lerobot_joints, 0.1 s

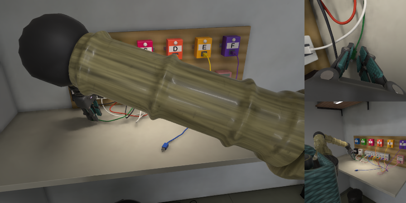R joints 109 7 -60 77 47 -47 -47, 709 -808 42, -8 -36 -93, 28 89 -37, 21. Torso joints 609. Base. Camera 386 39 527, 6 -89 -44, -100 -6 -3
{"j1.pos": 109.0, "j2.pos": 6.6, "j3.pos": -59.6, "j4.pos": 77.2, "j5.pos": 46.8, "j6.pos": -46.7, "j7.pos": -46.5, "grip.pos": 19, "t1.pos": 608.5, "forward.pos": 0.0, "left.pos": 0.0, "turn_left.pos": 0.0}

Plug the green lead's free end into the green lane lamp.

{"j1.pos": 108.9, "j2.pos": 6.5, "j3.pos": -59.5, "j4.pos": 77.3, "j5.pos": 47.0, "j6.pos": -46.2, "j7.pos": -46.5, "grip.pos": 19, "t1.pos": 608.4, "forward.pos": 0.0, "left.pos": 0.0, "turn_left.pos": 0.0}
